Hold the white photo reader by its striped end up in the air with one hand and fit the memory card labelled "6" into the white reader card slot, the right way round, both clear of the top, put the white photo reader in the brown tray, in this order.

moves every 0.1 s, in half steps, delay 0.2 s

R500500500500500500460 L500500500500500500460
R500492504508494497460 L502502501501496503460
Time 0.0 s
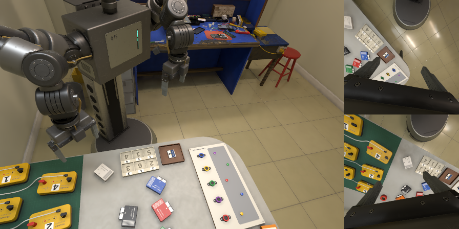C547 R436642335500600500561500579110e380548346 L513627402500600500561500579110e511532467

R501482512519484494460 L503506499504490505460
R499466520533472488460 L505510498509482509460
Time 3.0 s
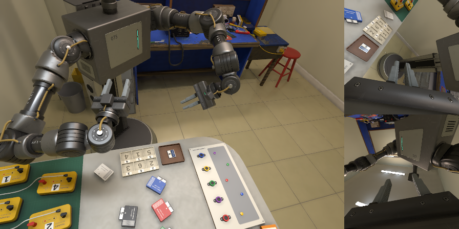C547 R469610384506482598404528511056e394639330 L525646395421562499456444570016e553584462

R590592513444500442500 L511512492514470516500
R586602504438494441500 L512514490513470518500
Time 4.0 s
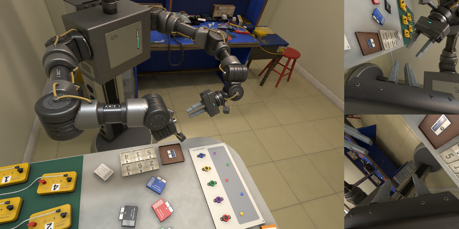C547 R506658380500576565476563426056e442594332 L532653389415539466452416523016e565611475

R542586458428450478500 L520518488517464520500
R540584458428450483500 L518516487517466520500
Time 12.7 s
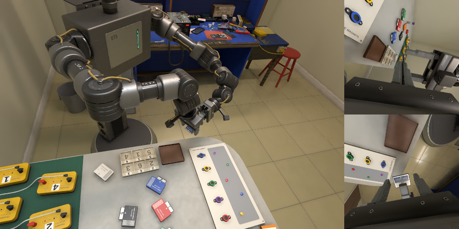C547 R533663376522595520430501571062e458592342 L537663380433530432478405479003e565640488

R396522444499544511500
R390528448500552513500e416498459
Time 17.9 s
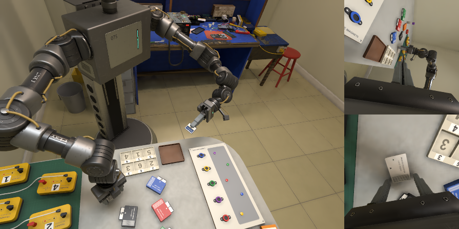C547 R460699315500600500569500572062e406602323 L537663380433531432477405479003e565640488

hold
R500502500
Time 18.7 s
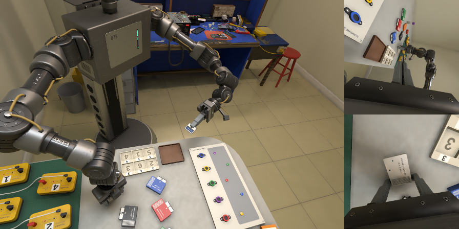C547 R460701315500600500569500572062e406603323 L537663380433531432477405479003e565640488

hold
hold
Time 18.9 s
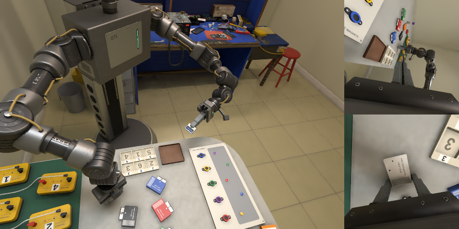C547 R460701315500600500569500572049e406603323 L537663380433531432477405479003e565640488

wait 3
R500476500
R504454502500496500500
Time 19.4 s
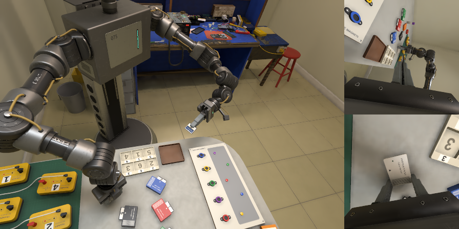C547 R460701315500600500569500572049e406603323 L537663380433531432477405479003e565640488

R518432514496476498500e501456503
R532430530494450495500
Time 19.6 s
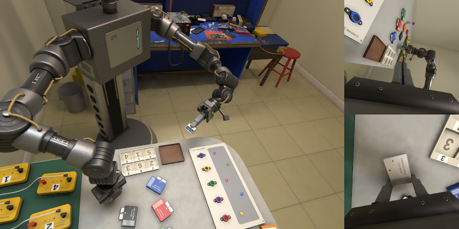C547 R460697315500600500568500573049e405601323 L537663380433531432477405479003e565640488

R549444545490424493500
R557464554491408491500
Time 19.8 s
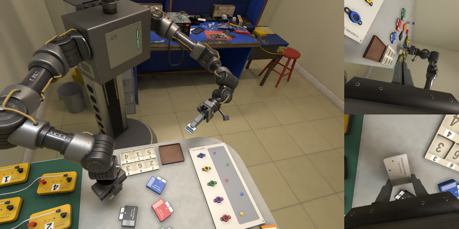C547 R463690318502600498557500582049e406596324 L536663380433531432477405479003e565640488

R562478559489402490500
R564480560489400490500e536482505
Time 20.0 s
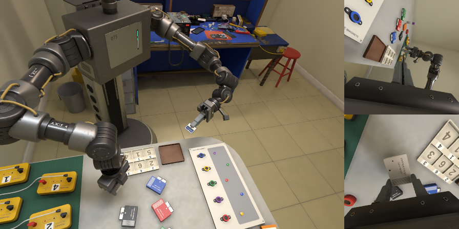C547 R468686323506600496528502596049e408594324 L537662380433530432477405479003e565640489

R564480563488398489500e537480506
R564480563488400489500e533480506
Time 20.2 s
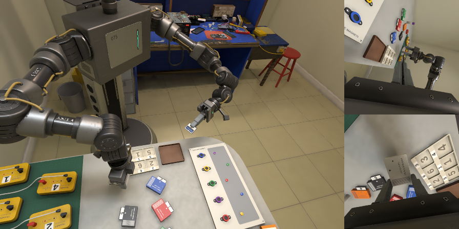C547 R475684329511599495494506600049e411592324 L537663380433531432477405479003e565640489

R564480563490400488500e535486507
R563480562490400488500e538490509
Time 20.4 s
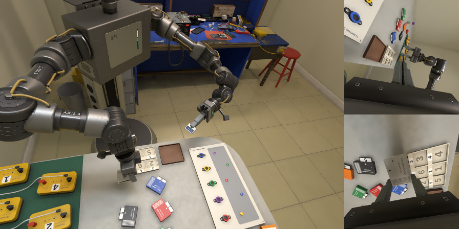C547 R481682335516599495460511591049e415590325 L537663380433531432477405479003e565640488

R564480564490400488500e538484509
R561482565488400489500
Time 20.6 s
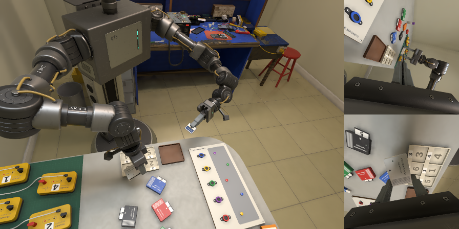C547 R488680341521598499432515572049e419589326 L537662380433530432477405479003e565640488

R561480565488400489500
R561480565488400489500
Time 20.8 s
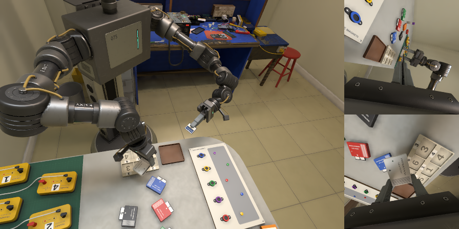C547 R494678348524597503412521544049e423587327 L537663380433531432477405479003e565640488

R559480564490400488500
R561480565490400488500e560480524
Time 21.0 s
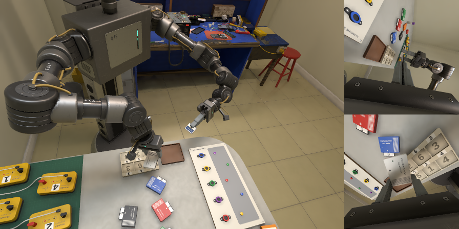C547 R500676355526596508404525510049e429586328 L537663380433531432477405479003e565640488

R561480565489404490500
R560478567489412490500
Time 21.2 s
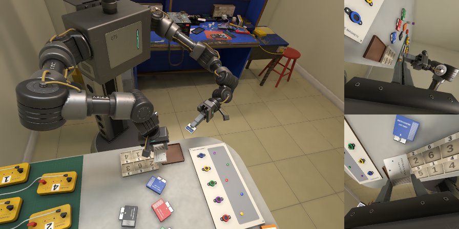C547 R506674361526596514407529476049e434585331 L537663380433531432477405479003e565640488

R554478562493434492500
R548480552496458495500
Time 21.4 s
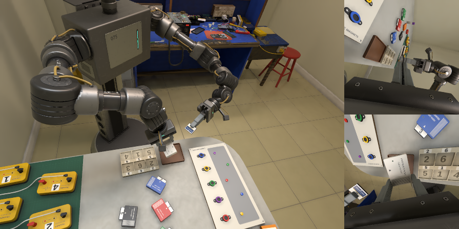C547 R512672368524595518420530447049e442583334 L537663380433531432477405479003e565640488

R535484536497480496500
R522490523
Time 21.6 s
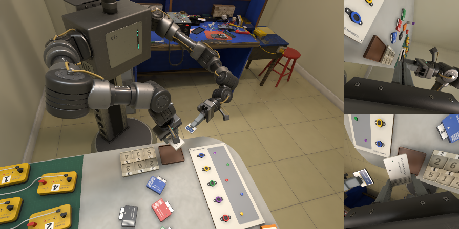C547 R517670373522595520431530434049e447581337 L537663380433530432477405479003e565640488

R510494512
hold
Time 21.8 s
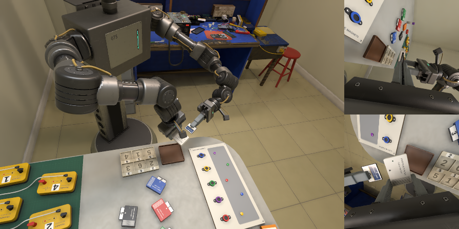C547 R520669376523595520433530432049e450581339 L537663380433530432477405479003e565640488

hold
hold
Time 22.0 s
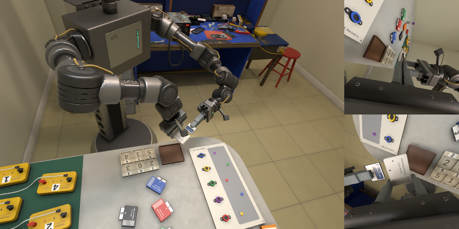C547 R520669376523595520433530432049e451581339 L537663380433531432477405479003e565640488

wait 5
L498500499
L495500497
L491502495
L490502493
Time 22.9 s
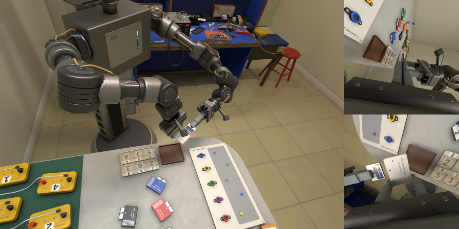C547 R520669376523595520433531432049e450581339 L537663380433531432477405479003e565640488

L492502494
L494502495
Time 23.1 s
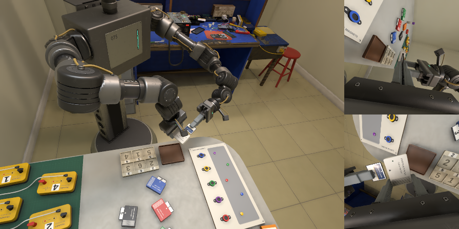C547 R520669376523595520433531432049e450581339 L536663379433531432477405479003e564640488

L496502495
L496502495
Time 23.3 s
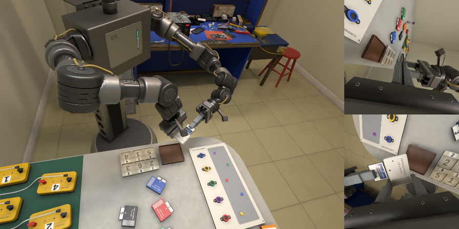C547 R520669376523595520433531432049e450581339 L535663379433531432477405479003e564640487

L494502495
L492504494
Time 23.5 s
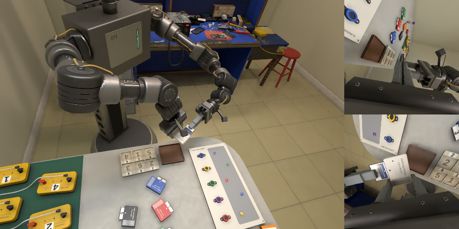C547 R520669376523595520433531432049e450581339 L534663378433531432477405479003e564640487

L494502495
hold
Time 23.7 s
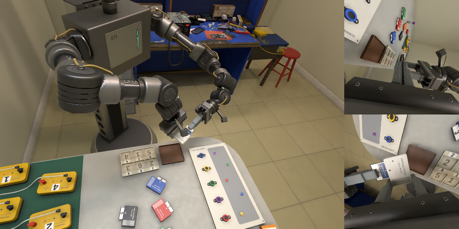C547 R520669376523595520433531433049e450581339 L534664377433531432477405479003e563641486

L500500500
hold
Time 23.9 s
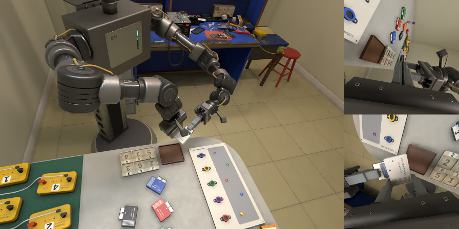C547 R520669376523595520433531432049e450581339 L533664377433530432477405479003e563641486

hold
L494502495
L488504489
L485506485
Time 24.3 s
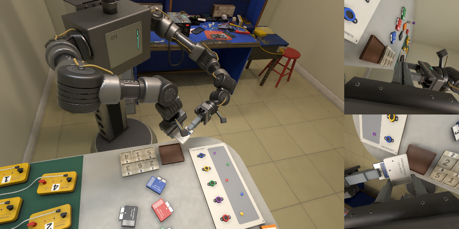C547 R520669376523595520433530432049e451581339 L533664377433530432477405479003e563641486

L487504486
L489504487499502502500
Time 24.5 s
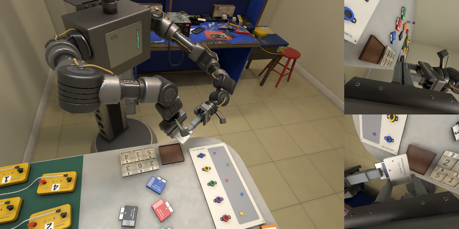C547 R520669376523595520433530433049e450581339 L532665376433530432477405479003e562641484

L488504489
L486506488499502502500
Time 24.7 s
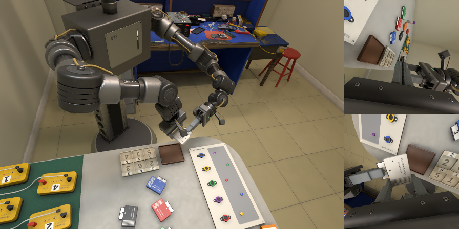C547 R520669376522595520432530433049e450581339 L531665375433531432477405479003e562641483

L484506487499502502500
L484504487
